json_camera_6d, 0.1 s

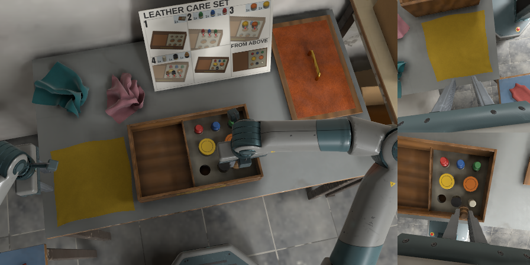R 115 87 1158, 0 30 95, 99 -16 5, 23. L -448 140 1142, -1 30 96, 16 94 -29, 45. Base. Camera 1264, 1 -30 -95
{"right": {"position": [0.115, 0.087, 1.158], "rotation": [-0.163, -0.942, 0.293, 0.987, -0.156, 0.049], "gripper": 0.023}, "left": {"position": [-0.448, 0.140, 1.142], "rotation": [0.987, -0.153, 0.055, 0.163, 0.943, -0.291], "gripper": 0.045}, "base": [0.000, 0.000, 0.000]}

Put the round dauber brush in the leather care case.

{"right": {"position": [0.051, 0.089, 1.160], "rotation": [-0.164, -0.943, 0.289, 0.986, -0.154, 0.056], "gripper": 0.017}, "left": {"position": [-0.448, 0.140, 1.142], "rotation": [0.987, -0.153, 0.055, 0.163, 0.943, -0.291], "gripper": 0.045}, "base": [0.000, 0.000, 0.000]}
